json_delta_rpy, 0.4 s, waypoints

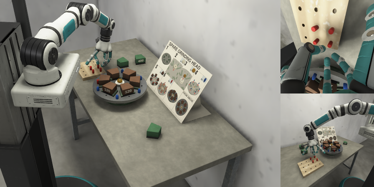R 187 637 83, -18 -22 -96, 93 -36 -8, 24, tips 0 -20 147, 112 -36 129, 12 16 147, -12 16 146, -112 -37 129. Base. Camera 489 -1056 1082, -3 81 -58, 100 4 2

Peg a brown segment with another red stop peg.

{"arm": {"position": {"x": -3.9, "y": 5.7, "z": -36.7}, "rotation": {"roll": -0.4, "pitch": 0.6, "yaw": -4.1}, "thumb": {"thumb_x": 0.0, "thumb_y": 0.0, "thumb_z": -0.2}, "index": {"index_x": -0.1, "index_y": -0.2, "index_z": 0.2}, "middle": {"middle_x": -0.3, "middle_y": -0.3, "middle_z": 0.1}, "ring": {"ring_x": -0.6, "ring_y": 0.1, "ring_z": 0.2}, "little": {"little_x": 0.4, "little_y": 0.3, "little_z": 0.4}}}
